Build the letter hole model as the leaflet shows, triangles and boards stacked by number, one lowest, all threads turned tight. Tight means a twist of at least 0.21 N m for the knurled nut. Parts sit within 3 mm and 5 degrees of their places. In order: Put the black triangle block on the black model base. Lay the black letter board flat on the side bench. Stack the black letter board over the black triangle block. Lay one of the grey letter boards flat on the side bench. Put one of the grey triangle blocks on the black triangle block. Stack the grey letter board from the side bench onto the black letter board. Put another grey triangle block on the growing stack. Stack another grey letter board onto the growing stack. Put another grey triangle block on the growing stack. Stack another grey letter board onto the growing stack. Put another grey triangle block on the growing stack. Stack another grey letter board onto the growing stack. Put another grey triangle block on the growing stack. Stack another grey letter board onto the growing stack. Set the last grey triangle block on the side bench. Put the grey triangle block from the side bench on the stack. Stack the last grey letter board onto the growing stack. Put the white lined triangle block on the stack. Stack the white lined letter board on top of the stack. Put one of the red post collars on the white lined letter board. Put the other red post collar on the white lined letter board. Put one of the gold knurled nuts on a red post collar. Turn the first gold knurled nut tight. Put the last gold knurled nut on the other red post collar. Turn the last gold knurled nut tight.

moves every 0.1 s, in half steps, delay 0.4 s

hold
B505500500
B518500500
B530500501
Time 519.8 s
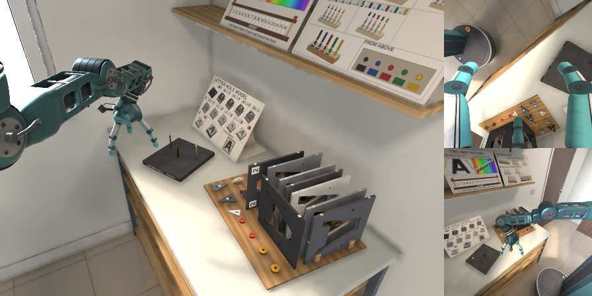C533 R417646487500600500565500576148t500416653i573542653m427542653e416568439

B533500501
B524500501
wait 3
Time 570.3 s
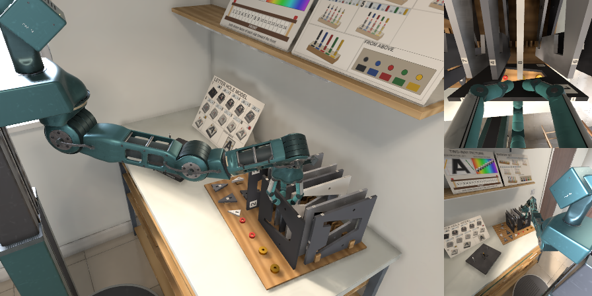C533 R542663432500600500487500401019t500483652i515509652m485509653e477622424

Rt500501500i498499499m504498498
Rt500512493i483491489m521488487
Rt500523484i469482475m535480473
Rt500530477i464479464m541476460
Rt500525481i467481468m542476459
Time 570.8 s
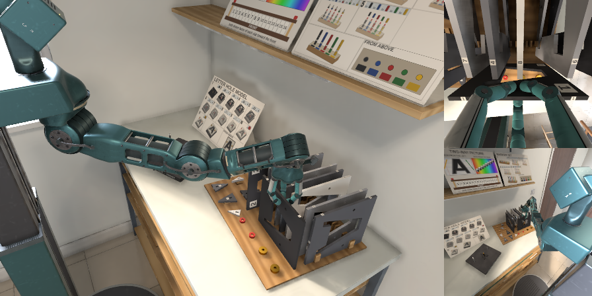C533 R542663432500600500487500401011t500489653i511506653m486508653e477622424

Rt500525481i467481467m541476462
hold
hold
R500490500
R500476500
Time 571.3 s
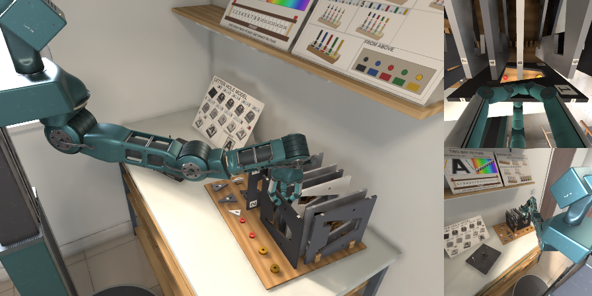C533 R542663432500600499487500401002t500494649i506503650m487507653e477622424

R500454500
R497442501
R497458501
hold
R500498500
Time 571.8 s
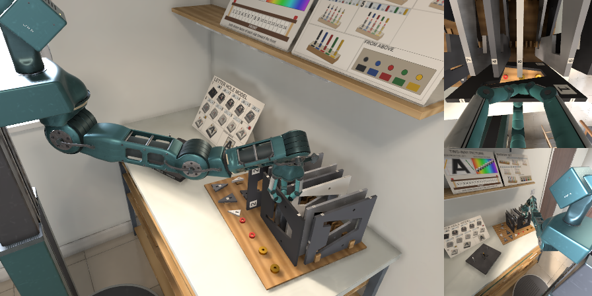C533 R542660432500600499487500401002t500494649i506503650m487508653e477620424

hold
R499496497
R497484483497508501500
R497470468495518502500
R496462459495522502500
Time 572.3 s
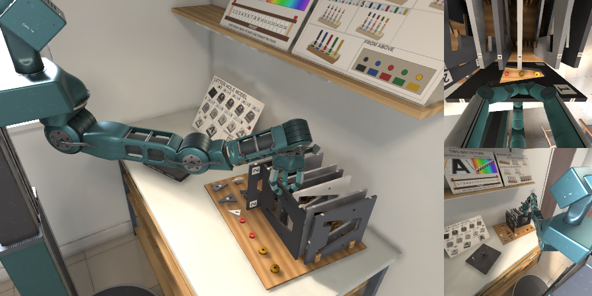C533 R542653432500600500487500401002t500494649i506503650m487508653e478615424

R495460458495522502500
R494460460493522501500
R496460461493522501500
R495460463496520500500
R493460462496522498500
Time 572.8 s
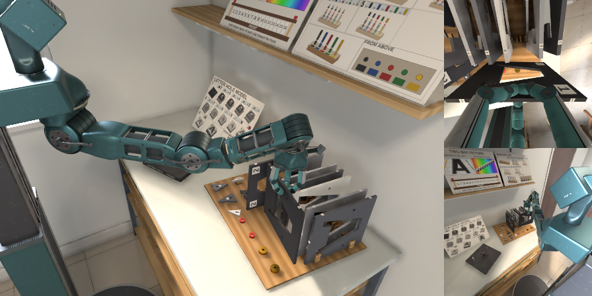C533 R541646424498600496473496404002t500494649i506503650m487508653e477612421

R493460462495522498500
R493458462495522498500
R491458465497520497500
R492456468498520495500
R492454468498520495500
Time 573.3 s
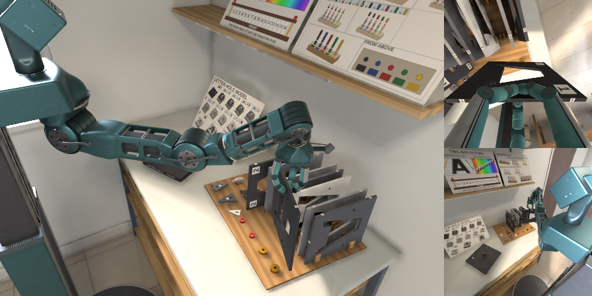C533 R540637414498600492456492411002t500494649i506503650m487508653e477608417

R492450470499520493500
R493428477502520486500
R493408486505516478500
R494424508508506477500
R498452530510494483500
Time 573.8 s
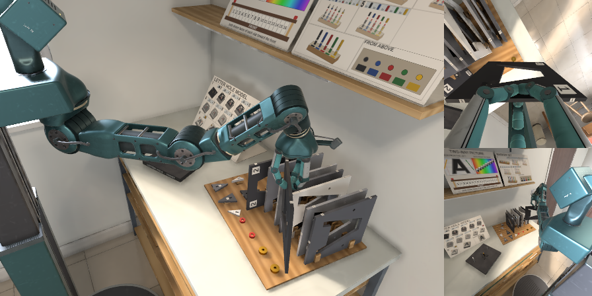C533 R539625405500600490439492421002t500494649i506503650m487508653e476603413

R501470542508488486500
R502472545508486486500
R500482548508482486500
R500490550508478486500
R496496553508476486500
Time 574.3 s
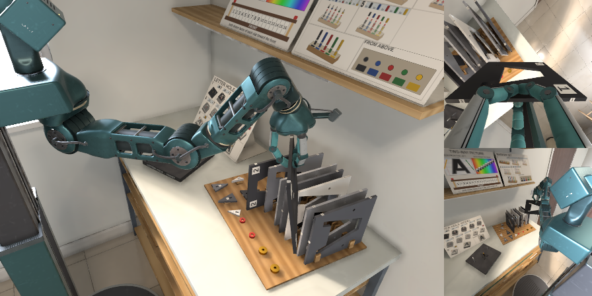C533 R538607406516599497435508425002t500494649i506503650m487508653e474600409

R498496554508476488500
R495498555506476487500
R493498554507476485500
R492500553507476485500
R492500553505476485500
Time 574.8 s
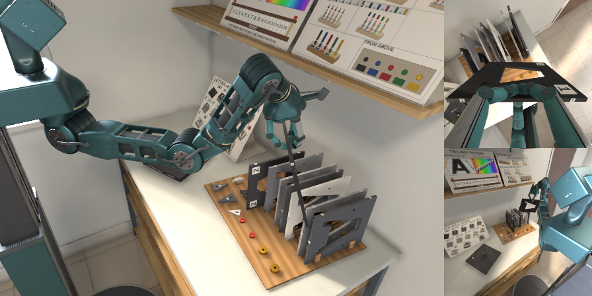C533 R538604420528596508452522415002t500494649i506503650m487508653e475605412

R490500552505474485500
R489502554504474486500
R487504553504476486500
R485504553507476485500
R484506550507476485500
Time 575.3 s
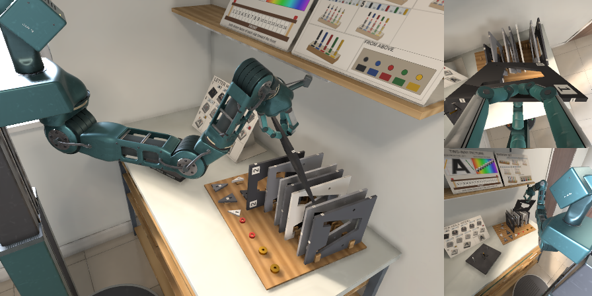C533 R536604435538590520475531408002t500494649i506503650m487507653e476612415

R482508549506478487500
R481510548506478487500
R480510550508476488500
R478510549508478488500
R477510547507480490500
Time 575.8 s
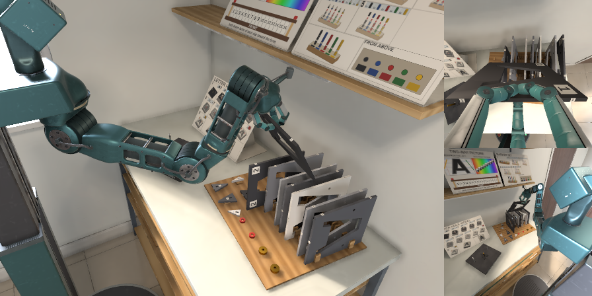C533 R533605449544584533501536407002t500494649i506503649m487507653e476620420

R477512547507480490500
R477514547507480490500
R475514546507480490500
R473514545507482490500
R473514545509482491500
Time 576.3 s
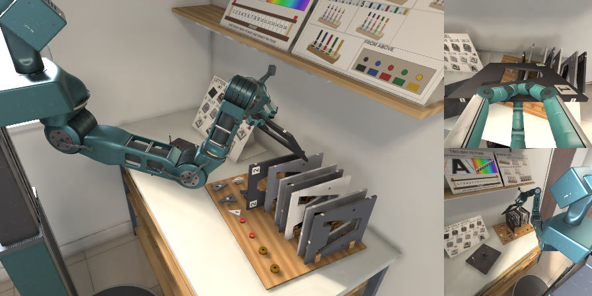C533 R527608463544577547523540412002t500494649i506503649m487507653e475628424

R471516546509482491500
R467520549509480491500
R462524551510480491500
R465522544510482493500
R475516531506486496500
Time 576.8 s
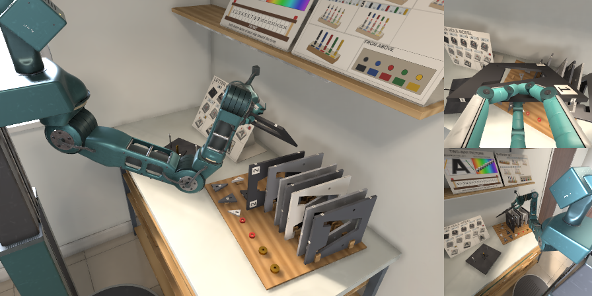C533 R520612475542569559542543420002t500494649i505503649m487507653e473637429

R486506516503492497500
R496502505
hold
hold
B500500501
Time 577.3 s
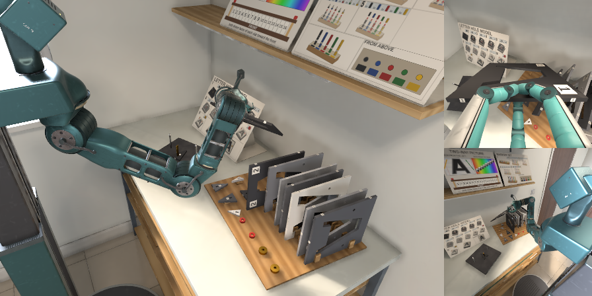C533 R511617487536562570556545431002t500494649i505503649m487507653e468647435

B500500511
B500500528
R497498501 B500500545
R497498505 B500500550
B500500544
B500500527
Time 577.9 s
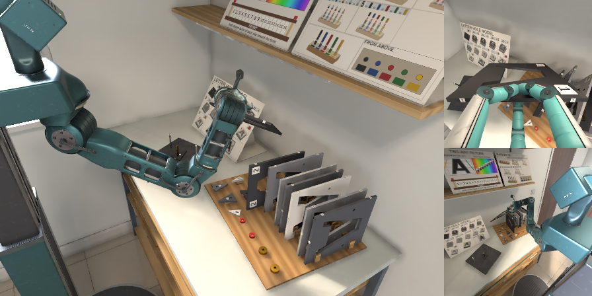C533 R510617489535562570558545432002t500494649i505503649m487507653e468647438

R500500496 B498500509
R503500492i468481468 B491500499
R500498493 B479500498
R494496494503500499500 B466500499
R489492495 B456500499
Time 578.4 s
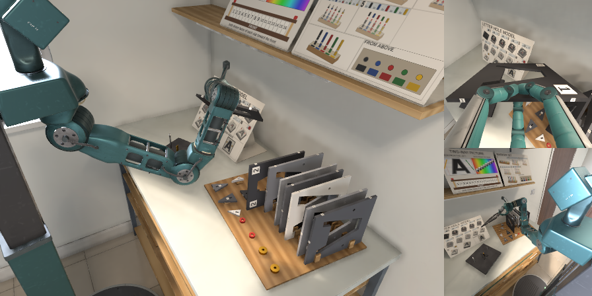C533 R499617509524562574567545441002t500494649i505503649m487508653e466647450

B448500499
B441500500
B437500500
B435500500
B435500500
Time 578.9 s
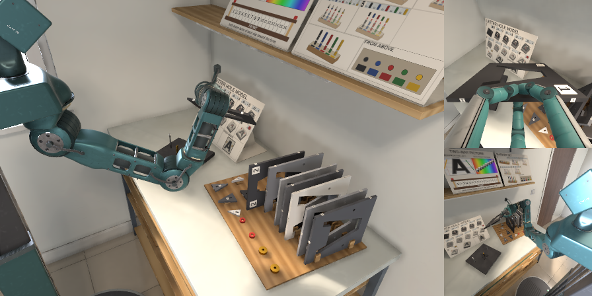C533 R488617498524562575567545441002t500494649i505503649m487507653e451647437

B437500500
B442500500
B449500500
B458500500
B468500500
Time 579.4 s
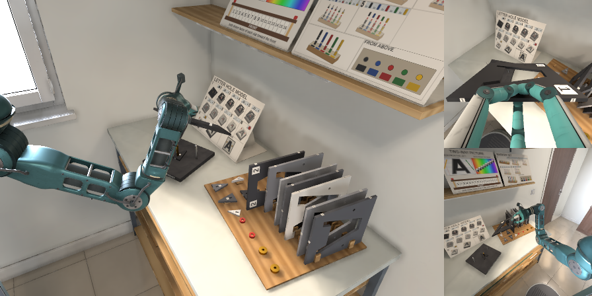C533 R464617478525562575567545441002t500494649i505503649m487507653e429647420

B479500500
B491500500
hold
hold
hold
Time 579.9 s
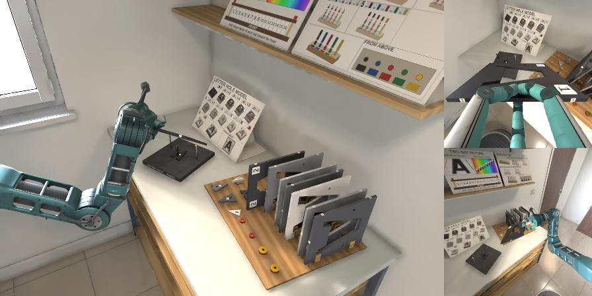C533 R442616460525561575567545441002t500494649i505503649m487507653e408647402

hold
hold
R498518503505494496500
R501544513510488495500
R501572520519484493500
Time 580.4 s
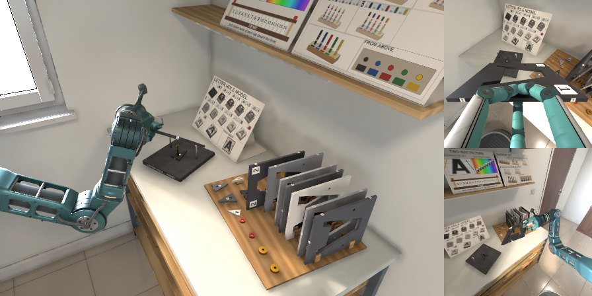C533 R443617460524562575567545441002t500494649i505503649m487507653e408647402

R497588522524482492500
R491596521530484491500
R487594520533488490500
R485594519533494490500
R485592516533500493500
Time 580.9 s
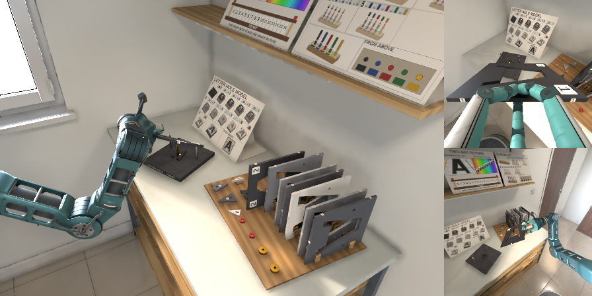C533 R442628463520553582574548452002t500494649i505503649m487507653e400658401

R482594512533506493500
R482594510532510492500
R477594506530514491500
R475592502527520491500
R473592497524524492500
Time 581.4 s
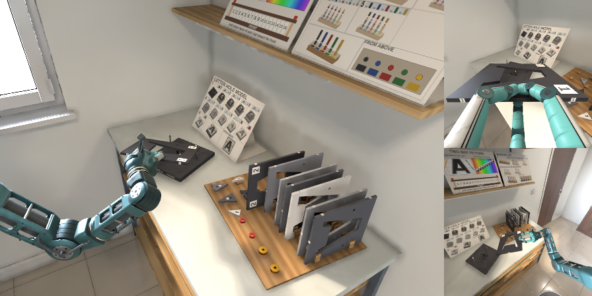C533 R439650468516528595579553470002t500494649i505503649m487507653e385673400

R473594494520528491500
R468594491514530490500
R465588487509532489500
R467578485505528492500
R472566484503524492500
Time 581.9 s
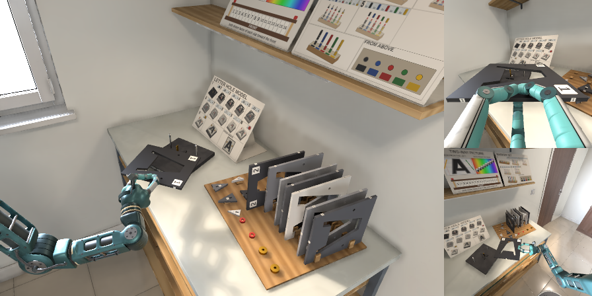C533 R432678469534499594578555472002t500494649i505503649m487507653e359686398

R480550487500520493500
R484534492499514494500
R491516496
R497504498
hold
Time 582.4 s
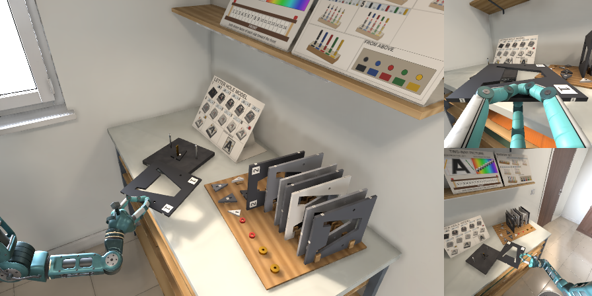C533 R425698466555490583574552457002t500494649i505503649m487507653e346690396

hold
hold
hold
R500498500501500498500
hold
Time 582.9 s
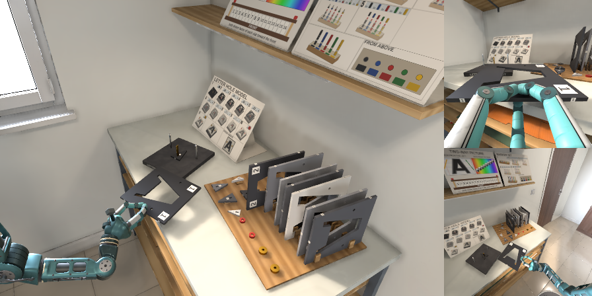C533 R423702464560490579572550452002t500494649i505503649m487507653e343690395

hold
R500512500496500502500
R502526501490500505500
R503534502487500506500
R503532502488500507500
R502524501
R500516500
R500512500
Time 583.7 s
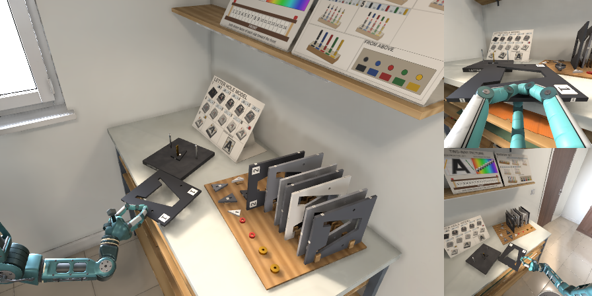C533 R424706464560495580571549449002t500494649i505503649m487507653e343690395

R500512500
hold
hold
R497502501499500502500t500524482m540477463
Rt500515489i477487480m531482475
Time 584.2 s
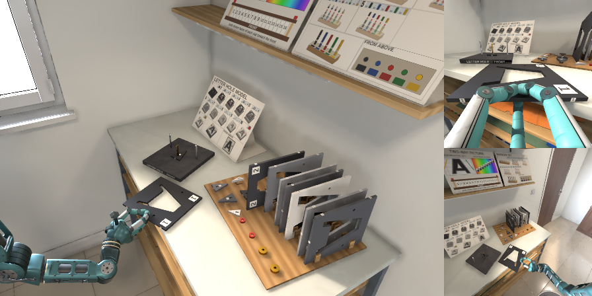C533 R424712465560500580570549447002t500494649i505503649m487507653e345690395

Rt500497499i498499496m511494492
R500502500t500483503i514508502m494503499
Rt500481504i517510503m492505500
Rt500482504i517510504m491505501
Rt500494501i508505502m494503501
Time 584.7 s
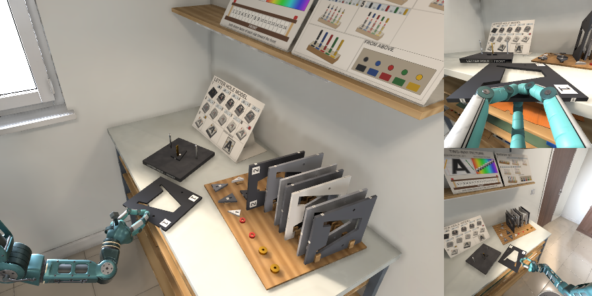C533 R424712465560500580570549447003t500493649i506503649m487508652e345690395

Rt500501500i502501501m498501500
Rt500503500i498499500
Rm501500500
R498500499
R495500492
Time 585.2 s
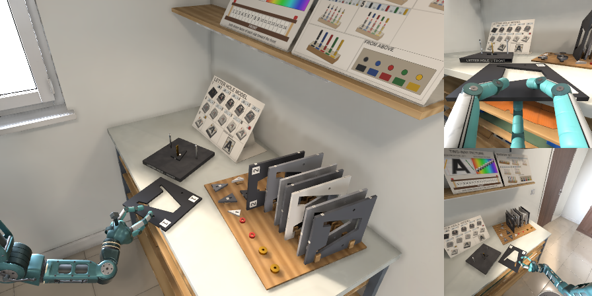C533 R424712465560500580569549447036t500474653i523513653m478513652e345690395

R488500485
R486500481
R484500480
R482500476
R478500471
R475500469
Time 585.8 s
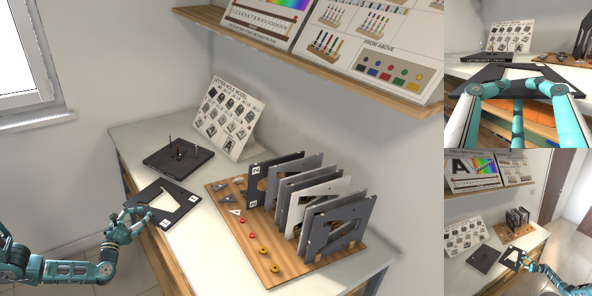C533 R422713463560500580569549447032t500476653i521512652m479512652e342690394

R476500470
R486500481
hold
R500500500
hold
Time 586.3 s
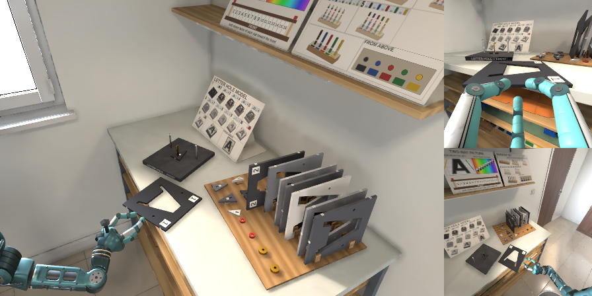C533 R418713456560500580569549447032t500476653i521512652m479512652e337691393

R499498502
R494492506498496499500
R489484510497490498500
R485476516497484498500
R483468522495480497500
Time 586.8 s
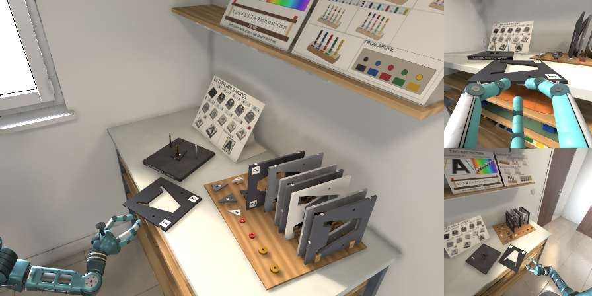C533 R416712454560500580569549447032t500476653i521512652m479512652e335691393

R482466524493478496500
R484466525492480495500
R486468525489480495500
R489472524487482494500
R492476526484482495500
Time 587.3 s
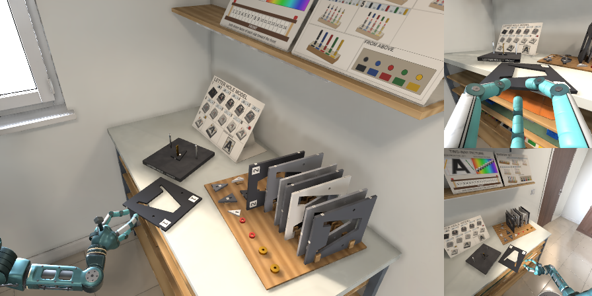C533 R412707458550502587577545455032t500476653i521512652m479512652e335691393

R494480527483484496500
R494482527482486495500
R494484527480486494500
R497486527478488493500
R500490526476490494500
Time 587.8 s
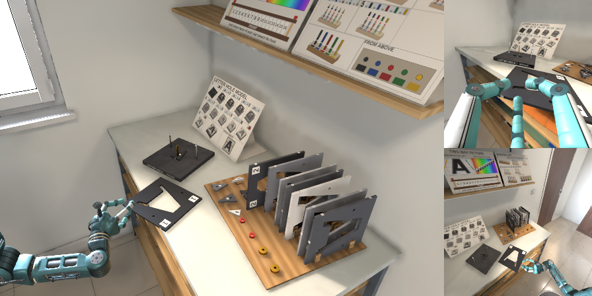C533 R408700464536510593585537463032t500476653i521512652m479512652e338690393

R500492526476492494500
R501492524477492495500
R501496524477494495500
R504498524476498494500
R505500522476500494500
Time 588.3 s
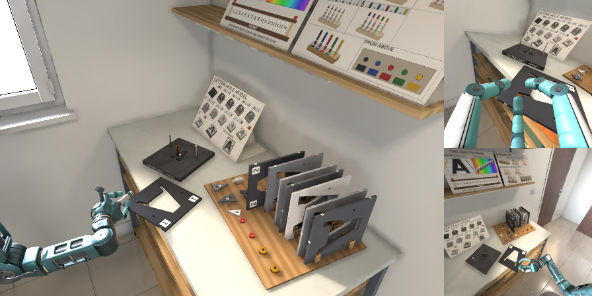C533 R407696472526526593591526467032t500476653i521512652m479512652e344690395

R505502522474500495500
R505504522476502496500
R506504520477504495500
R504504519477506495500
R505504518476506496500
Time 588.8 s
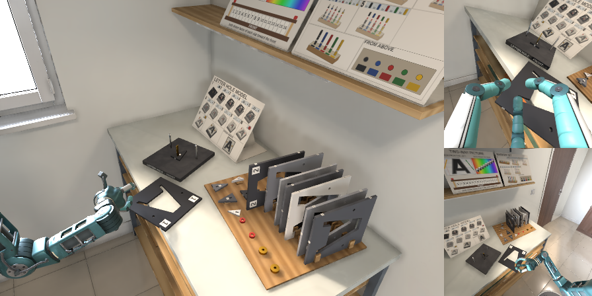C533 R407696478525545586593513466032t500476653i521512652m479512652e350689399

R505504518478508497500
R505504518481508497500
R503504517482510495500
R505502515482510495500
R503502514483512496500
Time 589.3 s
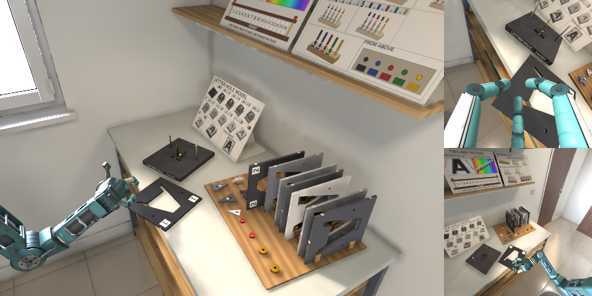C533 R409698483531563571592499460032t500476653i521512652m479512652e355687405

R503504514483512496500
R503502514483512496500
R501502513485512497500
R501502513486512496500
R501502513487512494500
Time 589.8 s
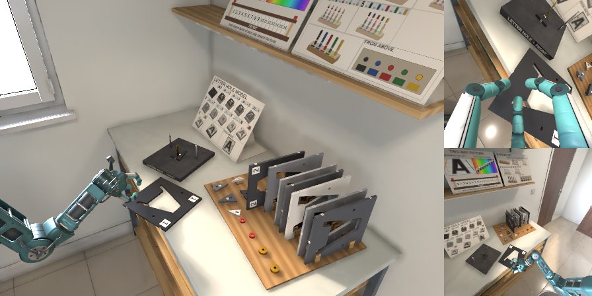C533 R410699487539572558588490453032t500476653i521512652m479512652e356686410

R498502513486512496500
R498502513488514497500
R500502512489512495500
R500502512487512494500
R500502512488512492500
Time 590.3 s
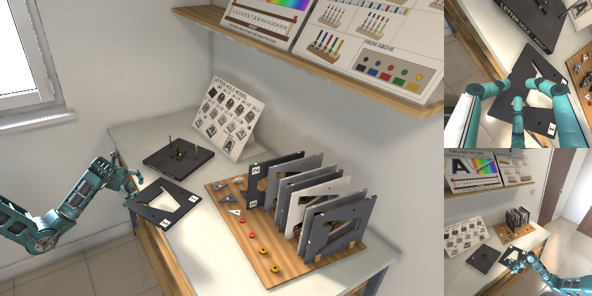C533 R411700490548577542581479446032t500476653i521512652m479512652e357684416

R498502513490512493500
R497502512490512493500
R497502512490510493500
R497502512489510491500
R495502511489510491500
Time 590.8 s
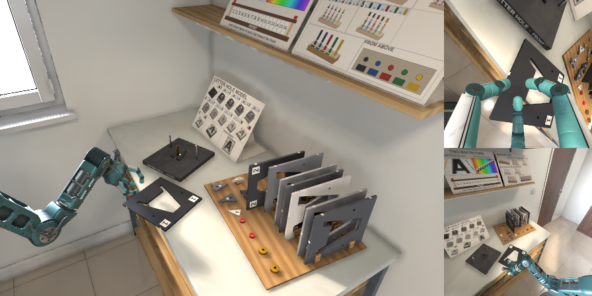C533 R411701493556578527573468440032t500476653i521512652m479512652e356682421

R494502513489508491500
R495502511489508491500
R493502510489508491500
R492504509489506491500
R492504509488506490500
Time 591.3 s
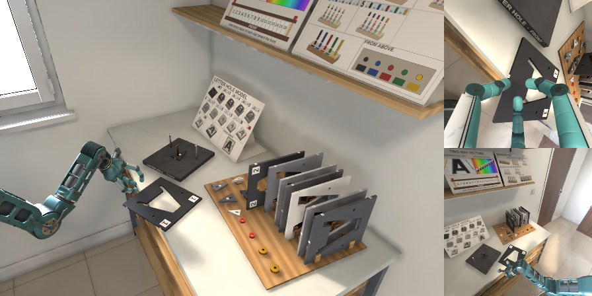C533 R410701496564576513564457436032t500476653i521512652m479512652e355681427

R492504509486506488500
R490504508486504488500
R488504507486504488500
R490504505486504488500
R489506502486502488500
